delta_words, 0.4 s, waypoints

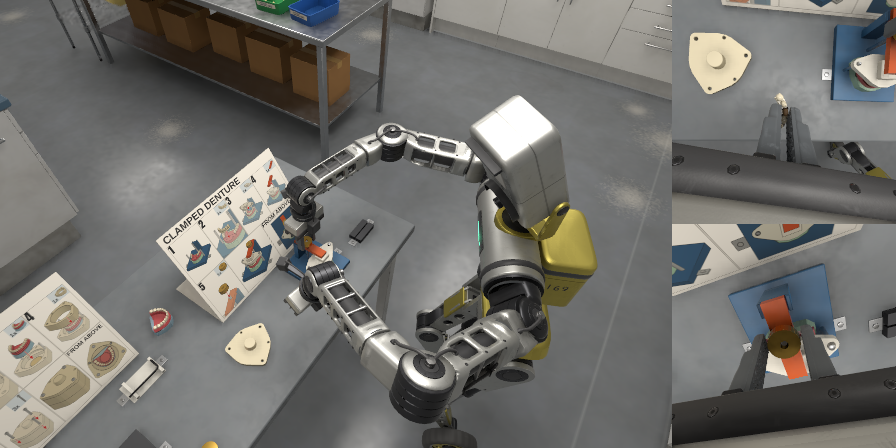R -94 982 755, 0 100 0, 63 0 78, 36. L -93 914 525, -30 91 30, 70 0 71, 8. Base. Camera 1087, -1 77 64, 100 1 0

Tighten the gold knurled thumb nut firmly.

R up 1 ccw 2 close 35 L right 0 tipaway 0 close 7 B500500500
